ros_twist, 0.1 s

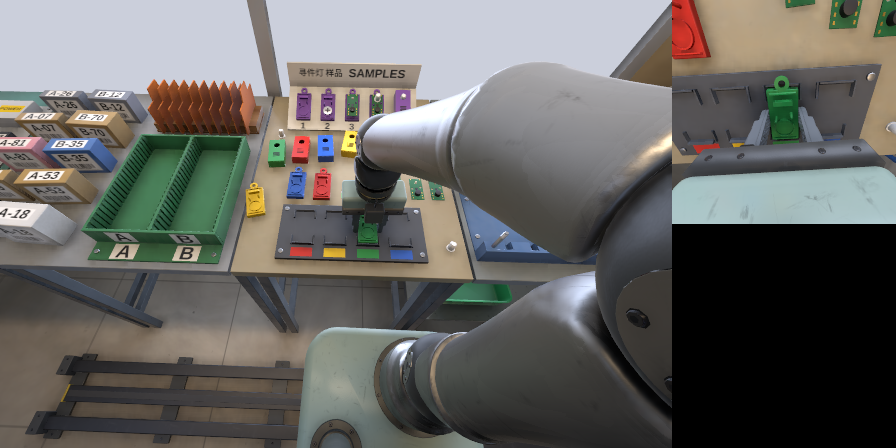R 318 101 20, 0 0 -100, 4 -100 0, 39. Camera 2 153 513, 54 3 -84, 5 -100 0

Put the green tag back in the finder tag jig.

twist: {linear: {x: 0.001, y: 0.001, z: 0.006}, angular: {x: 0.00, y: 0.00, z: 0.00}}
gripper: {position: 0.049}
